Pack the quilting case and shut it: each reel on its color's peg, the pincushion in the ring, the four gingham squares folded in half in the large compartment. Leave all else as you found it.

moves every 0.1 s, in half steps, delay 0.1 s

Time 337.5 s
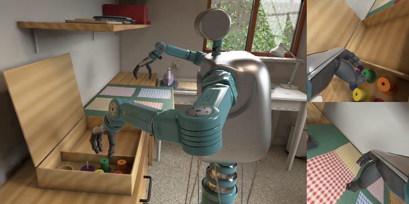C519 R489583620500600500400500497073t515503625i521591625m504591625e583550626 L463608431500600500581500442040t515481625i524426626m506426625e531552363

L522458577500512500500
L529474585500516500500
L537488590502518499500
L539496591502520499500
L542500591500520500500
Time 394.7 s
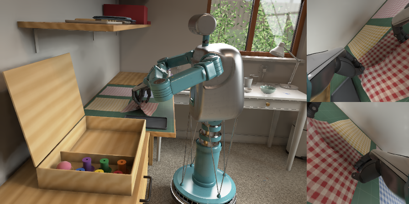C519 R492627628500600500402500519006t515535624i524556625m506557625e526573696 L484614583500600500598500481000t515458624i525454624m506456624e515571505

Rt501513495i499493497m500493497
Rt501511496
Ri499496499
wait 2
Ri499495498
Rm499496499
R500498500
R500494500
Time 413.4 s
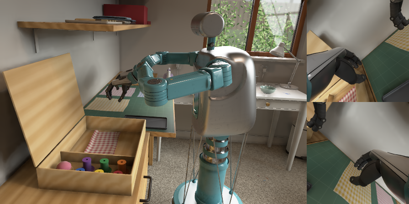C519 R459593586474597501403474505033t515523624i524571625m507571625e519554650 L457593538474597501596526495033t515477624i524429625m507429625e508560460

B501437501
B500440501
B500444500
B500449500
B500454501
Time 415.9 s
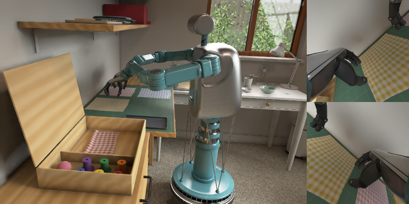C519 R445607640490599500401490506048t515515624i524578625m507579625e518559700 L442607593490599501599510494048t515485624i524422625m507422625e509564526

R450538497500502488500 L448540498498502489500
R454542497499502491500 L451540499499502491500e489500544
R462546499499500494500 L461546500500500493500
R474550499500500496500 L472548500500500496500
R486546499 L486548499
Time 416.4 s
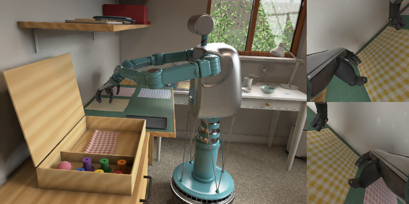C519 R434619640499600500400499507048t515515624i524578625m507579625e514562687 L430619592500600500600500493048t515485624i524422625m507421625e507565537

R496540498500500500500 L495542499500500500500
R500530500 L500532500
R500520500 L500520500
L500510500
R500502500
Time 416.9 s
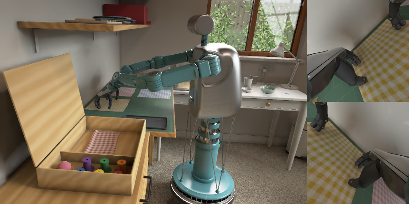C519 R433627640500600500400500507048t515515624i524578625m507578625e515567683 L429627592500600500600500492048t515485624i524422625m507422625e508569542

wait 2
Rt500505500i500495500m500495500 Lt500494500i500505500m500505500
hold
Ri500495500m500495500 Lt500494500i500505500m500505500
Rt500504500i500495500m500495500 Lt500495500i500505500m500505500
Rt500504500i500495500m500495500 L500502500i500505500m500505500
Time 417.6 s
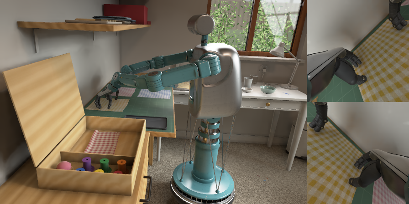C519 R433627640500600500400500508041t515518624i524574625m507574625e515567683 L429627593500600500600500492039t515480624i524426625m506426625e508570542

Rt500504500i500495500m500495500 Lt500496500i500506500m500505500
Rt500504500i500495500m500495500 Lt500495500i500506500m500505500
Rt500505500i500495500m500495500 Lt500495500i500506500m500505500
Rt500505500i500495500m500495500 Lt500495500i499506500m500505500
Rt500505500i500494500m500495500 Lt500494500i499507500m500505500
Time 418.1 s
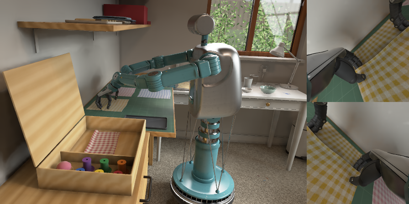C519 R433627640500600500400500508029t515522625i524567626m507567625e515567683 L429627593500600500600500492027t515475625i524433626m506433625e508570542

Rt500506500i500494500m500495500 Lt500494500i500507500m500505500
Rt500506500i500494500m500495500 Lt500495500i500507500m500505500
Rt500506500i500494500m500495500 Lt500494500i500508499m500505500
Rt500506500i500494500m500495500 Lt500494500i500508499m500505500
Rt500507500i500493500m500495500 Lt500494500i500508499m500505500
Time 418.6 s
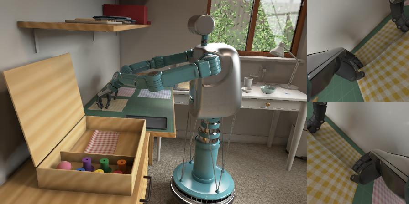C519 R433627640500600500400500508015t515529625i524559626m507559625e515567683 L429627593500600500600500492011t515467625i524441626m506441625e508570542

Rt500507500i500493500m500495500 Lt500494500i500506500m500505500
Rt500507500i499492499m500495500 Lt500493500i499506500m500505500
Rt500507499i499493498m500494500 Lt500491499i499506499m500506500
Rt500508499m500494499 Lt500490499m500506500
Rt500506499i499498499m500498499 Lt500491498i499502499m500502499
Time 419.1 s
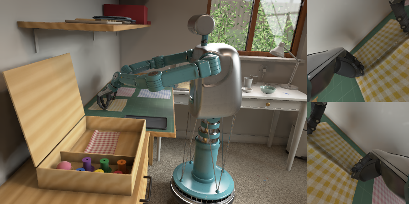C519 R433627640500600500400500508001t515535626i524550626m507553626e515567683 L429627593500600500600500492000t515463626i524450626m507447626e508569542

Rt501513496i499496498m499495497 Lt501486496i499504499m499505497
Rt502519494i498493497m499492496 Lt502478493i498507497m499510495
Rt502523492i497491497m498490495 Lt502474491i497508496m498512494
Rt502522492
Li497508497
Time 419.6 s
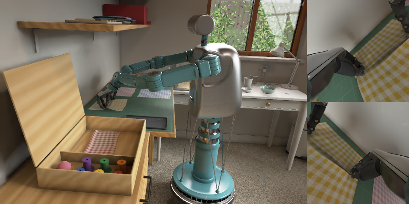C519 R433627640500600500400500508000t515536626i524548625m507551626e515567683 L429627593500600500600500492000t514462626i524453625m507449626e508569542

Lt503476492m501510495
hold
hold
hold
Lt501477492
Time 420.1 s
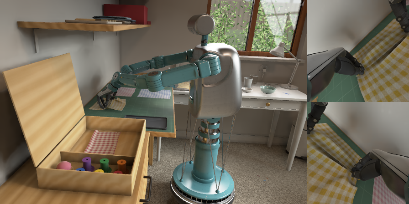C519 R433627639500600500400500507000t515538625i524549625m505549625e515567682 L429627593500600500600500492000t516460626i523455624m508450626e508569542

hold
R499502503 L500502500
R499498503 L500498500
R499492503 L497492499
R500486500 L497484499
R500480500 L499478498
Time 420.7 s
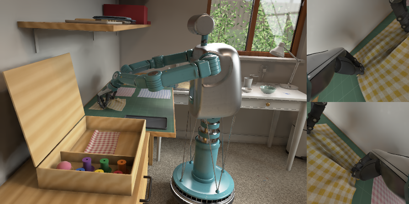C519 R433626640500600500400500508000t515538625i524550625m505549625e515566683 L429626593500600500600500492000t516460626i524454624m508450626e507569541

R500476500 L502476499
R500474500 L500476500
R500474500 L500474500
R500476500 L500476500
R500480500 L500480500
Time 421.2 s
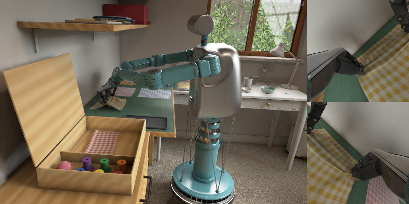C519 R433619640500600500400500507000t515538625i524550625m505549625e514563684 L429619593500600500600500493000t516460626i524454624m508450626e507567540

R500486500e498486501 L500486500
R500490500 L500490500
L500494500
hold
R498500501
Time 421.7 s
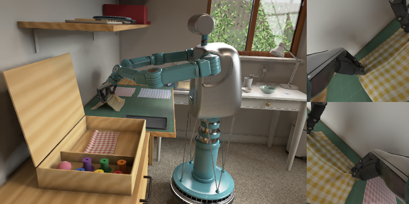C519 R433616640500600500400500508000t515538625i524550625m505549625e514561685 L429616592500600500600500492000t516460626i524454624m508450626e507565540

hold
hold
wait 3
R503490501 L500490500
R503480501 L500478500
R503464501 L502464499
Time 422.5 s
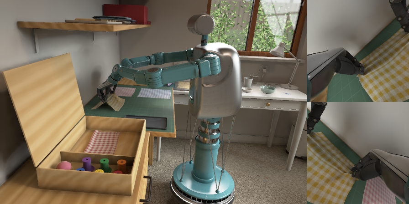C519 R433615640500600500400500508000t515538625i524550625m505549625e514561685 L429615593500600500600500492000t516459626i524454624m508450626e507565540

R502452499 L503454498e495472491
R502442499 L503442498
R504438500 L504436500
R510438501 L510438501
R517442502501500502500 L516442500499500503500
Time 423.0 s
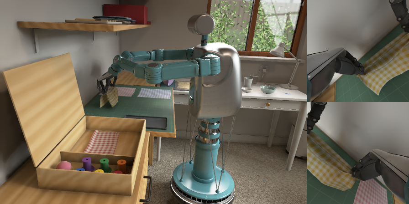C519 R434601640500600500400500508000t515538625i524550625m505549625e513555687 L430601592500600500600500492000t516459626i524454624m508450626e506558538

R529450502500500504500e506472529 L531450501500500504500
R539456500500500507500 L541456499501500506500
R549464501500500507500 L551464500500500507500
R556466500501500509500 L557468502501500509500
R558468501501498509500 L558468501501500509500e509486464
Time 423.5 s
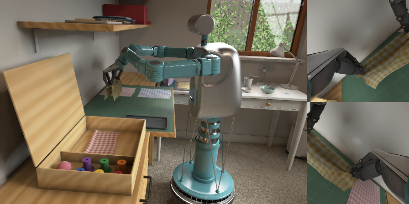C519 R444588640494600500400494508000t515538625i524550625m505549625e516549695 L440588592494600500600506493000t516459626i524454624m508450626e507554530

R558468501501498509500 L560468500501498509500
R558470501501500509500 L560468500501498509500
R558468501501500509500e513480527 L558470501501500509500
R558468501502500508500 L558470501500500507500
R558468501502500508500 L559468502500500507500
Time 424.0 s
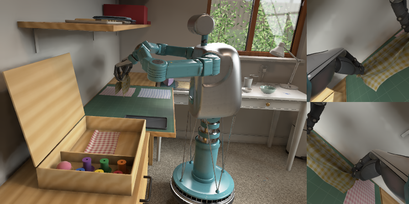C519 R459579640484599501402484507000t515538625i524549625m505549625e520545705 L456580592484599502598516493000t516459626i524454624m508450626e509551521

R558470501500500507500 L558468501501500509500
R557470502500498507500 L557468499501498509500
R549472501501498506500 L551474500500498507500
R539478500501500506500 L540480502499500505500e501482497
R528486500500500504500 L528486500499500503500
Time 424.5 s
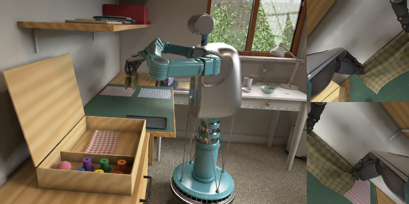C519 R474572640476597501403476506000t515538625i524549625m505549625e522542709 L471572592476597502597524494000t516459626i524454624m508450626e511548518

R516490500 L518490499499500503500
R507494500 L509494499
L503498501
hold
hold
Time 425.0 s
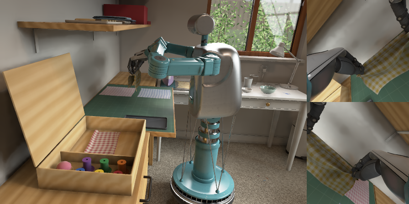C519 R477570640475597501403475506000t515538625i524549625m505549625e523541710 L474570592474597502596526494000t516459626i524454624m508450626e511546518

hold
R500500500501500502500
hold
hold
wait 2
B500502500
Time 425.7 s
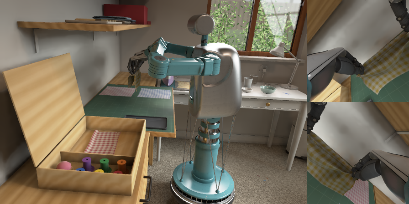C519 R477570640474597502404474506000t515538625i524549625m505549625e523541710 L474570592474597502596526494000t516459626i524454624m508450626e511546518

B500507500
B500515500
R501500497 B500523500
B500530500
B500536500
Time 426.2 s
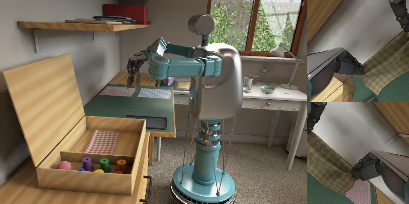C519 R476570632474597502404474506000t515538625i524549625m505549625e522541704 L474570585474597501596526494000t516459626i524454624m508450626e510546512

B500542500
B500548500
B500553500
B500558500
B499561500
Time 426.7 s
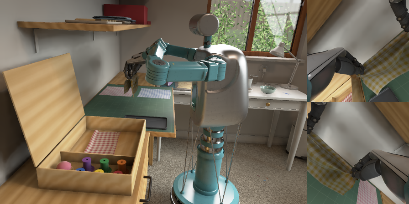C519 R475570606474597502404474506000t515538625i524549625m505549625e521541679 L472570558474597501596526494000t516459626i524454624m508450626e509546487

B499564499
B500567499
B500569500
B500569500
B500568500
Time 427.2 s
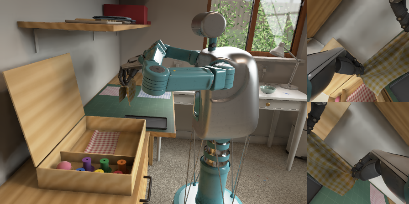C519 R473570568474597502404474506000t515538625i524549625m505549625e519541642 L470570521474597502596526494000t516459626i524454624m508450626e507546451

B500567500
B500566500
B500563500
B499559500
B499555500
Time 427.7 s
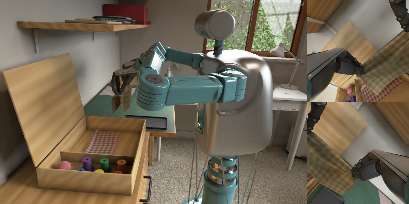C519 R471570531474597502404474506000t515538625i524549625m505549625e517541605 L468570484474597502596526494000t516459626i524454624m508450626e504546413

B500551499
B500545499
B500539500
B500533500
B500526500
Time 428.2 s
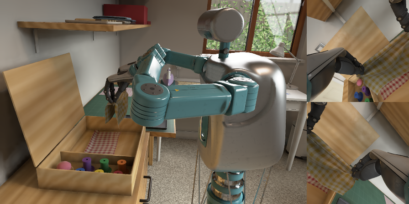C519 R469570506474597502404474506000t515538625i524549625m505549625e515541578 L466570458474597502596526494000t516459626i524454624m508450626e503546386

B500518500
B500511500
hold
hold
hold
